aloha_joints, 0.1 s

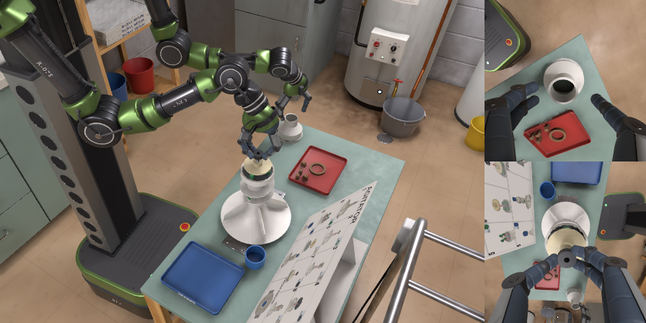R joints -27 15 103 -16 -80 -158, 559 -11 1026, 0 0 -100, -100 -4 0, 17, tips 0 -17 145, 12 17 146, -12 17 146. L joints 19 6 85 -22 -57 -144, 524 410 851, 0 0 -100, 66 75 0, 78, tips 0 48 145, 12 -47 146, -12 -47 147. Torso joints 736. Base. Camera 814 -680 1722, -29 64 -71, 91 41 0
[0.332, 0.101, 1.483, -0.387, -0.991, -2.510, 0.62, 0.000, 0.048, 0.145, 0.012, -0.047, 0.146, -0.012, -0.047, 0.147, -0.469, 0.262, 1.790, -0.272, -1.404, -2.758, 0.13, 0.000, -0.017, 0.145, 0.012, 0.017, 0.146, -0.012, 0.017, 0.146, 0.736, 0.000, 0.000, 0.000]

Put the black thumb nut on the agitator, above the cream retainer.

[0.332, 0.101, 1.483, -0.387, -0.991, -2.510, 0.62, 0.000, 0.048, 0.145, 0.012, -0.048, 0.146, -0.012, -0.047, 0.147, -0.469, 0.255, 1.777, -0.273, -1.385, -2.753, 0.01, 0.000, 0.011, 0.131, 0.012, -0.010, 0.133, -0.012, -0.010, 0.133, 0.736, 0.000, 0.000, 0.000]
